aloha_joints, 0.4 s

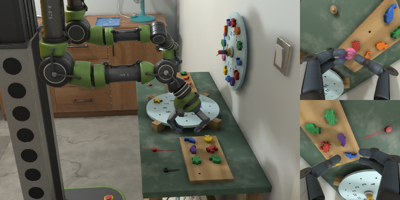R joints 0 -10 102 -17 -51 -154, 477 -251 69, 6 -2 -100, -94 34 -7, 38, tips 0 -28 129, 12 27 131, -12 27 131. L joints -2 -8 101 -32 -61 -131, 480 265 75, 5 5 -100, 77 63 7, 19, tips 0 18 130, 12 -18 131, -12 -18 131. Torso joints 746. Base. Camera 277 -1315 728, 6 89 -44, 100 -7 -1
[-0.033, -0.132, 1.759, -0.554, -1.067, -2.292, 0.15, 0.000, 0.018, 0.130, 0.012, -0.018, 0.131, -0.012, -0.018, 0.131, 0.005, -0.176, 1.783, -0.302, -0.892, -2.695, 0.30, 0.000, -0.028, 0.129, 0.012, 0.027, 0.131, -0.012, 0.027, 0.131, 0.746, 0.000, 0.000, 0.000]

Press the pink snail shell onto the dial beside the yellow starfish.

[-0.359, -0.140, 1.787, -0.679, -1.274, -2.017, 0.03, 0.000, 0.009, 0.125, 0.012, -0.011, 0.128, -0.012, -0.011, 0.128, 0.112, -0.140, 1.699, -0.257, -0.822, -2.761, 0.30, 0.000, -0.029, 0.129, 0.012, 0.027, 0.131, -0.012, 0.027, 0.131, 0.746, 0.000, 0.000, 0.000]
